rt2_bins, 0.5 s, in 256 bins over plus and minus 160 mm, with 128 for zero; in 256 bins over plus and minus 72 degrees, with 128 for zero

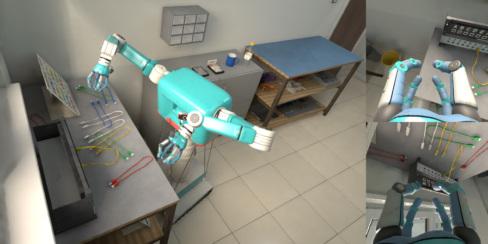R 482 -299 323, 54 19 -82, 30 86 40, 36, tips 0 -25 123, 25 0 123, 0 24 123, -24 0 124. L 502 268 297, 76 0 -65, 47 -69 55, 36, tips 0 25 123, 24 0 124, 0 -25 123, -25 0 123. Base. Camera 1058 761 1164, -60 -46 -66, -70 70 14

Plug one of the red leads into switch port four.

0 128 128 128 128 128 128 183 128 128 128 128 128 128 128 128 128 128 128 128 175 51 64 128 131 132 181 128 128 128 128 128 128 128 128 128 128 128 128 129 128 128
